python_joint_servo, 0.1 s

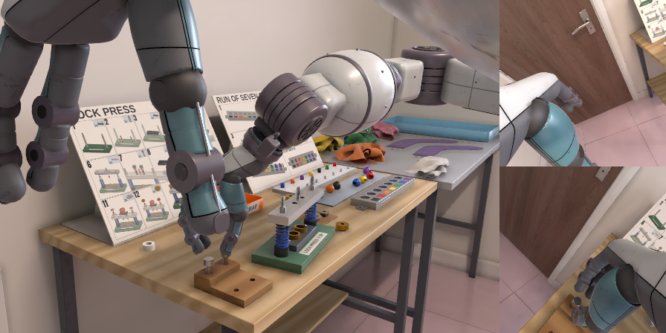R joints 134 30 -97 109 58 -74 78, 771 36 84, 0 1 -100, 99 12 0, 24, tips 21 36 153, 34 80 155, 9 80 155. L joints 133 85 -63 123 86 -88 37, 598 428 306, 0 0 -100, -100 0 0, 119, tips 22 14 152, 30 -130 154, 6 -130 154. Torso joints 269. Base. Camera 396 625 387, 45 -86 -24, -88 -47 2
right.servo_j([2.337, 0.529, -1.700, 1.897, 1.017, -1.287, 1.359])
right.gripper.move(0.024)
right.move_thumb(0.021, 0.036, 0.153)
right.move_index(0.034, 0.080, 0.155)
right.move_middle(0.009, 0.080, 0.155)
left.servo_j([2.313, 1.486, -1.103, 2.139, 1.494, -1.533, 0.645])
left.gripper.move(0.119)
left.move_thumb(0.022, 0.014, 0.152)
left.move_index(0.030, -0.130, 0.154)
left.move_middle(0.006, -0.130, 0.154)
torso.move(0.269)
base.move(0.000, 0.000, 0.000)

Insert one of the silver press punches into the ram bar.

right.servo_j([2.314, 0.523, -1.707, 1.875, 0.995, -1.271, 1.354])
right.move_index(0.033, 0.081, 0.155)
